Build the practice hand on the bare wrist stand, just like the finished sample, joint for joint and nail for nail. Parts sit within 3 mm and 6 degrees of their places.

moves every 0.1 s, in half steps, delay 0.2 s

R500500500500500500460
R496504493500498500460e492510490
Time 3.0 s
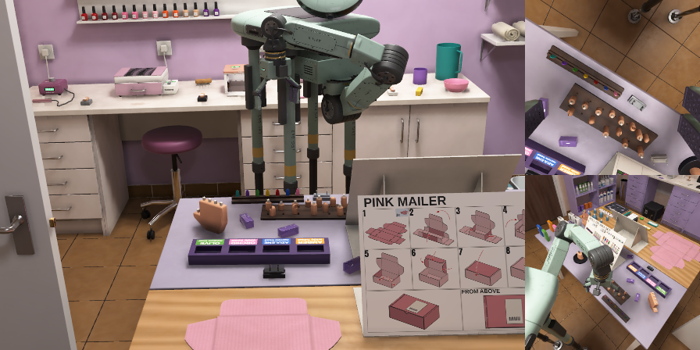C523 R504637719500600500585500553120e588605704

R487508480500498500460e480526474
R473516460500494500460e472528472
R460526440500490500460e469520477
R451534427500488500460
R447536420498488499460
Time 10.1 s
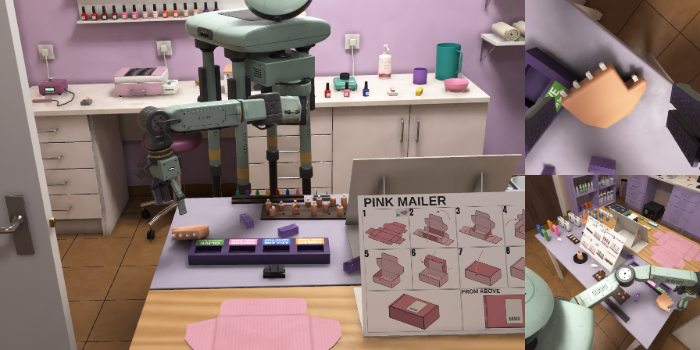C523 R431682632511599501439506579104e495631686

R514506485499464498500
R514508485499464498500
R514508485497466497500
R512506487499472498500
R509506490499478498500
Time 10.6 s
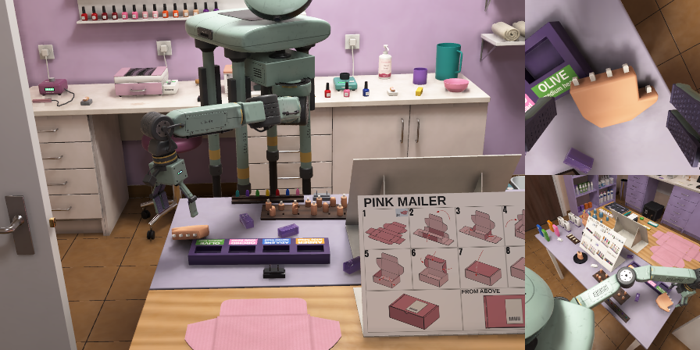C523 R435683628512599503415509552104e494632686

R505504495499488498500
R503500497500494500500
R501500498500498500500
R500500500
hold
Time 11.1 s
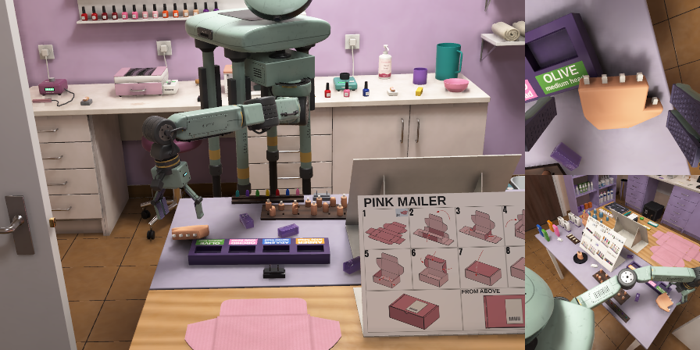C523 R437685625513599504408511537104e492634686

hold
R499514502503498495500
R499530502505496489500
R501544502505496487500
R505550503505496487500
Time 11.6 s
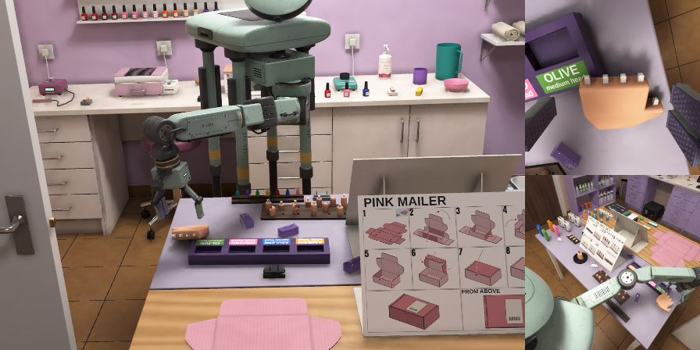C523 R437685625514599505408511536104e490635687

R507548504
R507544504501500496500
R508530502
R506520502
hold
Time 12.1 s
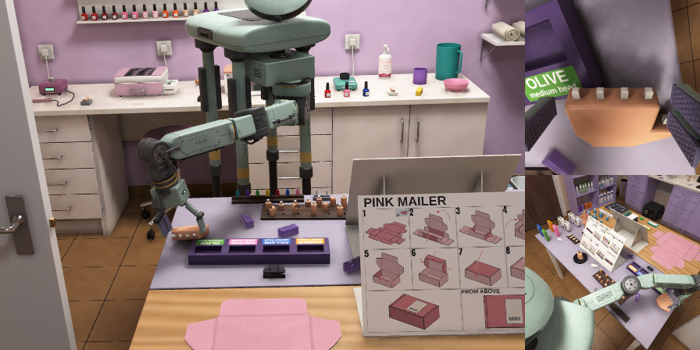C523 R438698627524597510408519534104e485642687

R500502500
hold
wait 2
R500500500500500500460
R500500500500500500460
R500500500500500500460
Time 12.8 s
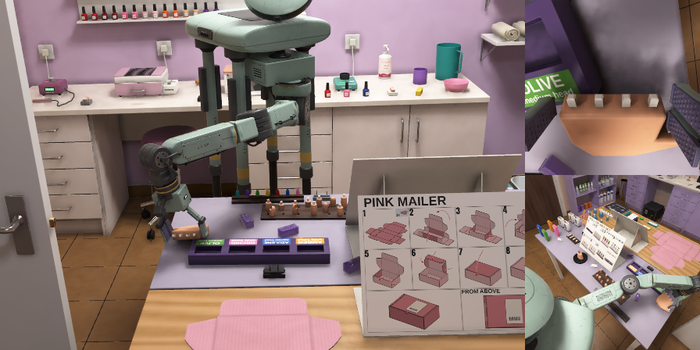C523 R439701627524597510408519534104e487643686

R500500500500500500460
R500500500500500500460
R500500500500500500490
R500500500500500500490
R500500500500500500490
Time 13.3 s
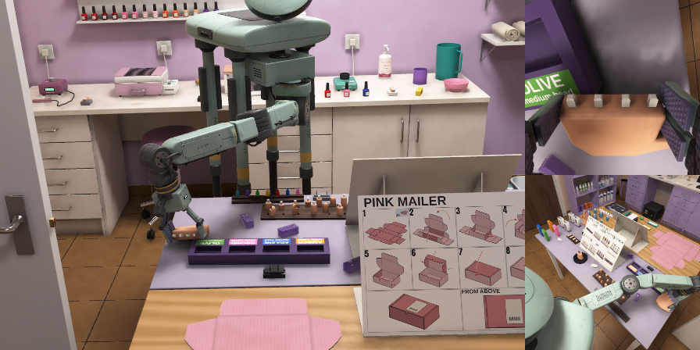C523 R439701627524597510408519534088e487643686

hold
hold
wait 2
R500494500
R499484502
R499470502
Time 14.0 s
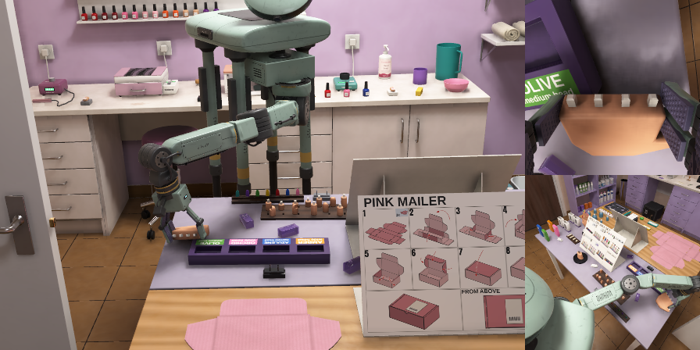C523 R439701627524597510408519534087e487643686

R502464501498500501500
R503470505493500504500
R508478508486500507500
R510484511483502510500
R509484513482502512500
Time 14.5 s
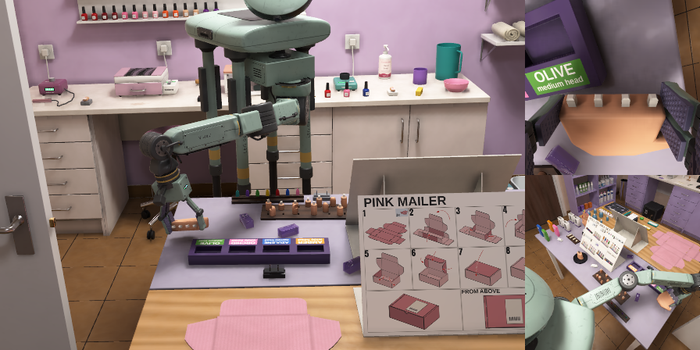C523 R439694627522597505408519534087e491638686

R509484513483502510500
R507484512483502510500
R508484510483502510500
R510486511485502510500
R509488513483502510500
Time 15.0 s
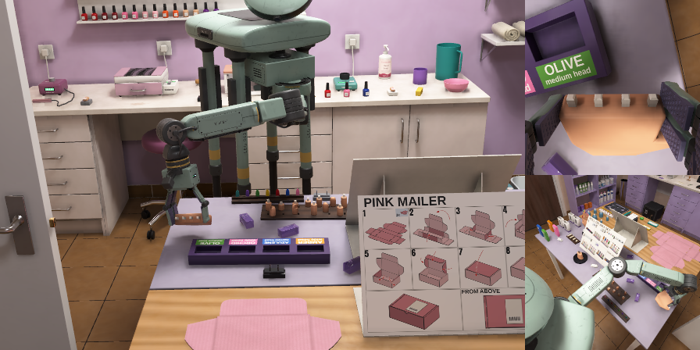C523 R442690631512598486407516532087e511629684

R509488513483502508500e549498503
R507488512483502510500e549502503
R508490510483502510500e547506502
R508490510483502510500e545512502
R507490512483502510500e542506505
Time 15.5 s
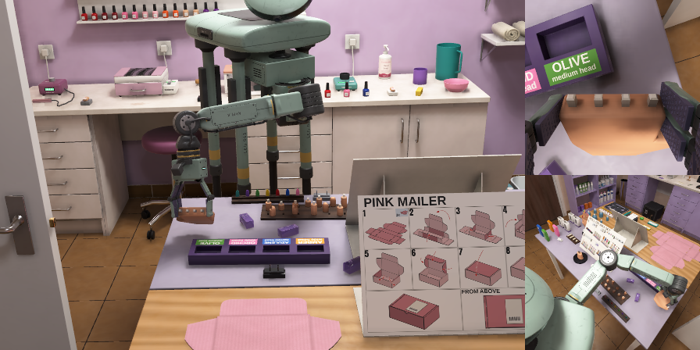C523 R444687634502595470406512532087e525625686

R509492513481502509500e541498509
R509490513481502508500e539494510
R509492513483502508500e538510506
R508496510483502510500e539524502
R508498510483502510500e536520503
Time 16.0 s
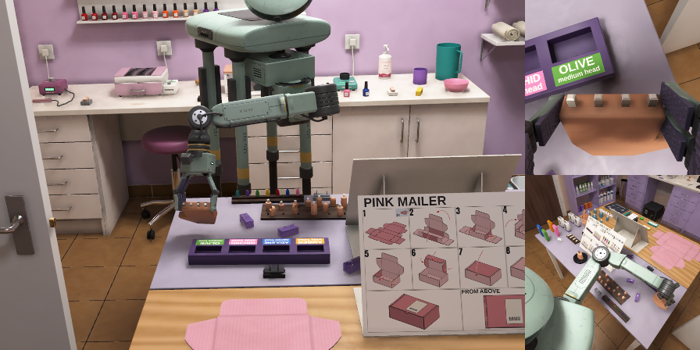C523 R446684637493588453406510531087e537626687

R507496512483502510500
R507496512481502509500
R510498511481502509500
R510498511481502509500
R510498511481502509500
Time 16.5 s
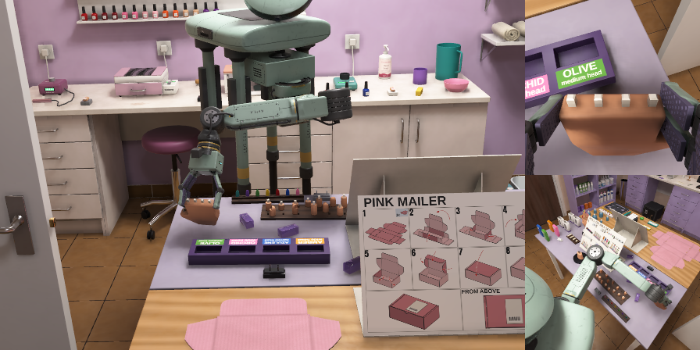C523 R448683640484577439405506532087e546630689

R509500513483502508500
R509502513483502508500
R509502513481502509500
R507502512481502509500
R508502510481502509500
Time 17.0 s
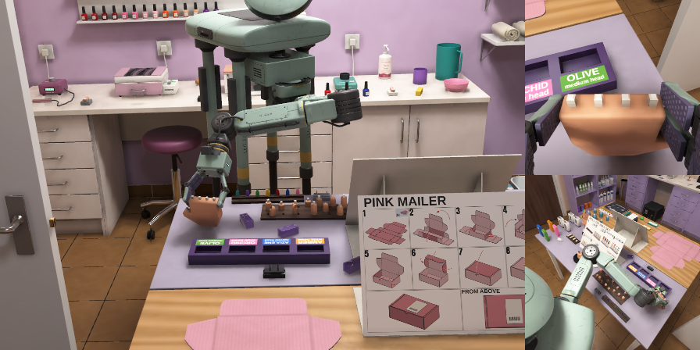C523 R451684643478565428406504533087e554632691

R507502512481502509500
R509502513483502510500e514502508
R509504513483502510500e513500507
R504512507
R501520502498500501500
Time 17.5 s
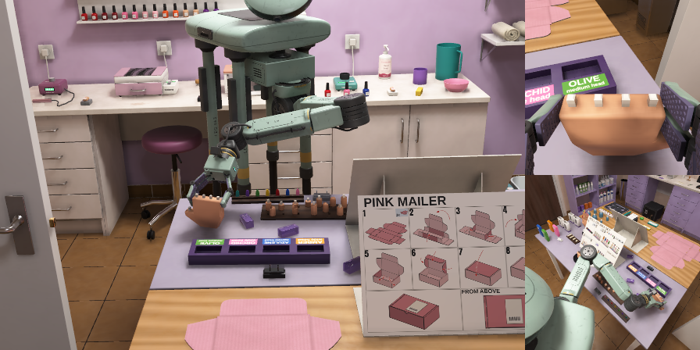C523 R453684646471549418406501534087e559636693

R500514500
hold
hold
R500500500
R500504500
R500508500
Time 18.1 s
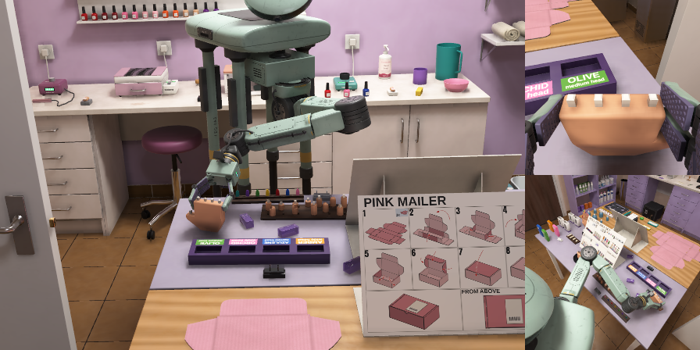C523 R453687647469544416406500534087e560638692

R500508500
R500506500
R499504502
R499504502
hold
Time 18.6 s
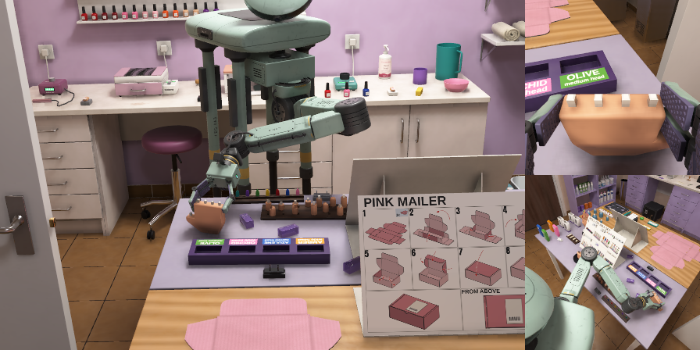C523 R453689647469544416406500534087e560639692

R500502500
R500504500
hold
R500500500
hold
hold
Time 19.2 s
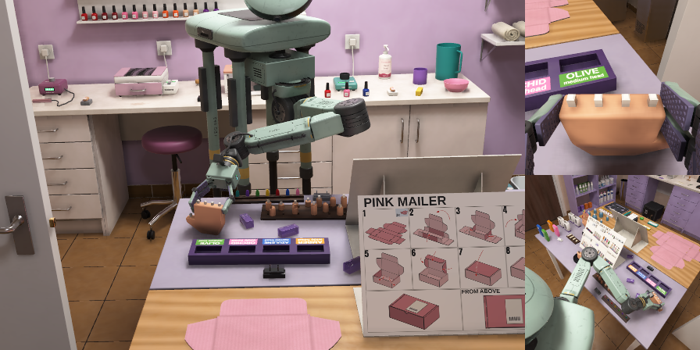C523 R453690647469544416406500534087e559640692

hold
hold
hold
R502500501500500500516
hold
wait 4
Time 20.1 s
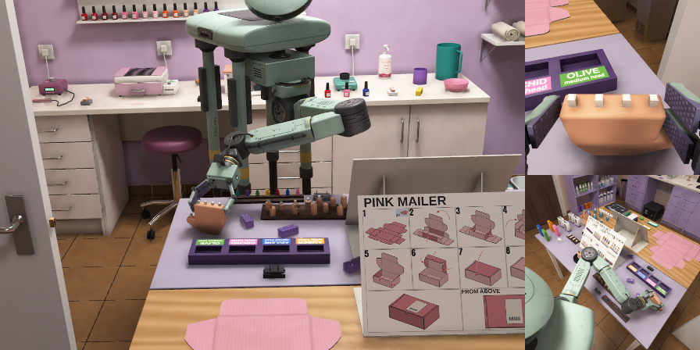C523 R454690647469544416406500534099e560640692

hold
hold
R500486500
R499470502
R501456504
R503450503e509466513
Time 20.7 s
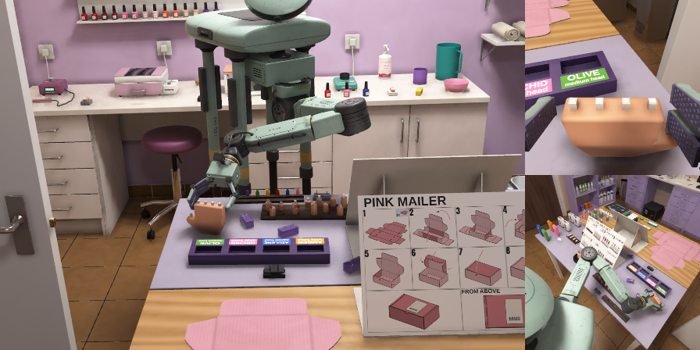C523 R454688647469544416406500534104e560639692

R501462502501506496500
R499478502504514491500
R500488500507520483500
R500492500509524480500e521476522
R498494501509526480500e520492518
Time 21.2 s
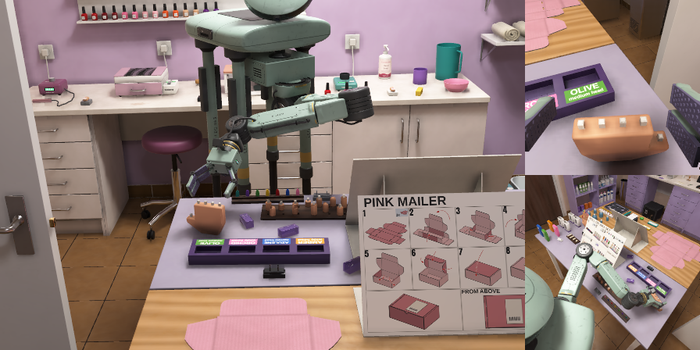C523 R454678648466548419409504541104e563632696

R500496500510526478500e518488517
R500494500510528478500e514486516
R499492502511528480500e512498509
R499494502511526480500e506508502
R500494500510526478500e501512496
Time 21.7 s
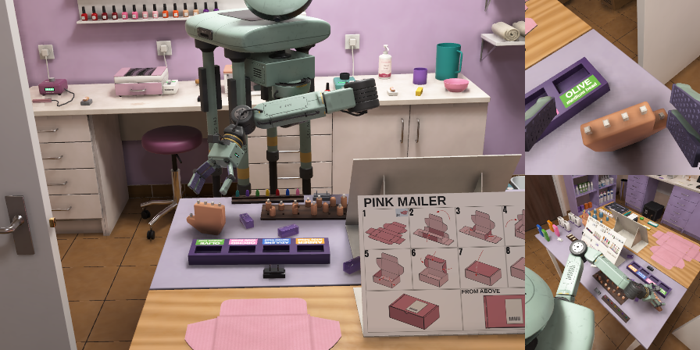C523 R454677648459561432422516561104e567627701

R500494500510528478500
R500494500510526478500
R500494500510526478500
R498494499510528478500
R498494499509528480500
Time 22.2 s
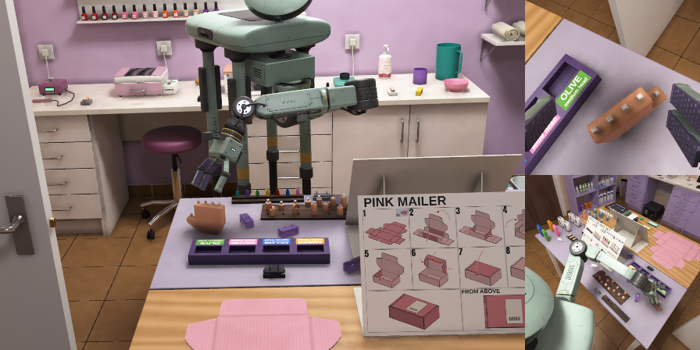C523 R454675649458575449444522580104e567626701

R500494500509526480500
R501494498510526478500
R501494498510526478500
R499496498510526478500
R499496498510526478500
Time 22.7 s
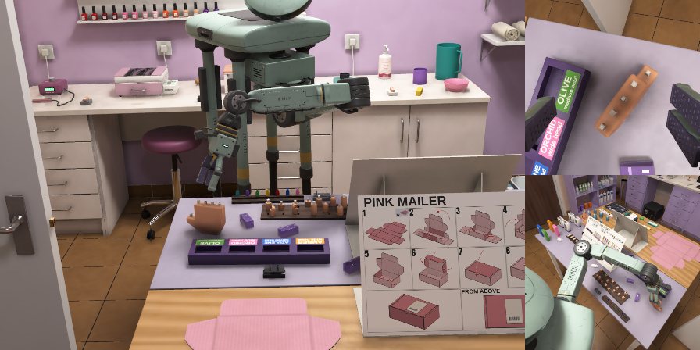C523 R453673648465588469475522594104e561624698

R499494498510526478500
R501494498510526478500e459510477
R501494498510526478500e458524472
R501496496509526480500
R499494496510526478500
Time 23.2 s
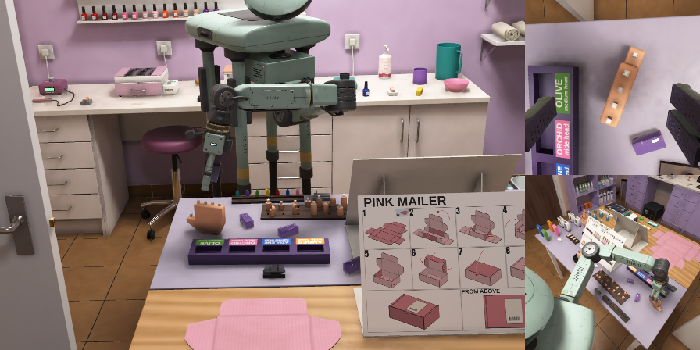C523 R453672648478597486503515599104e550624692

R501494498508526477500
R499494498508524479500
R501496498507520483500
R501498498505514489500
R501500498502508492500
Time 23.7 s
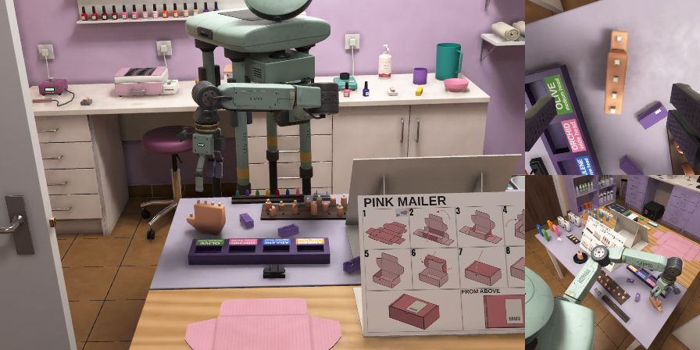C523 R453670647495600498530503595104e537625688

R500500500
hold
hold
hold
R500498500500500500460
R498498499500500500460
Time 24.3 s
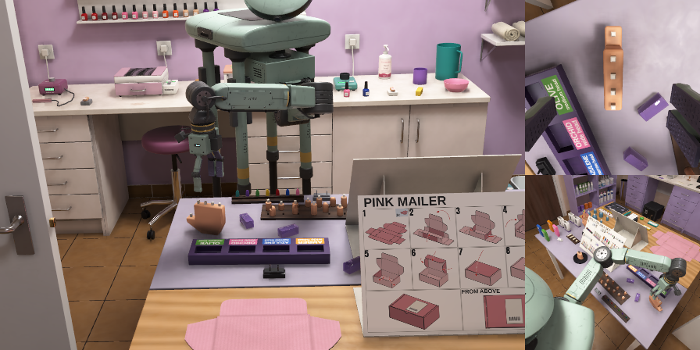C523 R453670647500600500535500594104e533624687

R498512499500500500460
R500526500500500500460
R501526498500500500460
R501516498500498500461
R500508500
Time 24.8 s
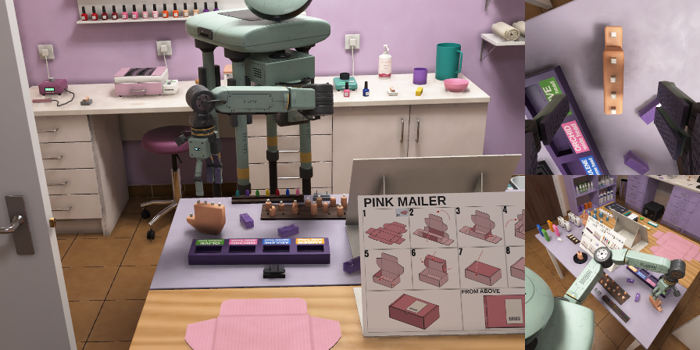C523 R453673647500600500535500594078e533625687

hold
hold
hold
hold
R502514501500502500500
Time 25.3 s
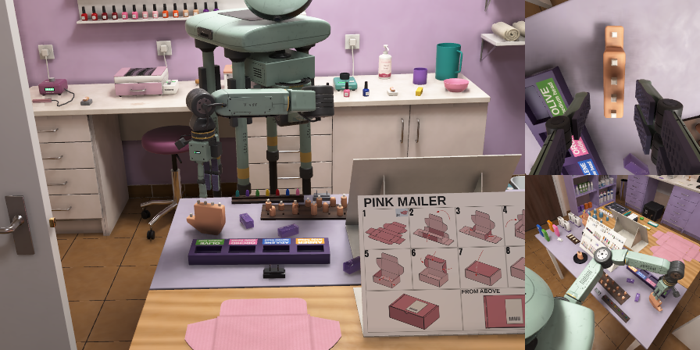C523 R453675647500600500534500594044e533626686

R502528501
R502540501
R501546502
R500548500
R500542500
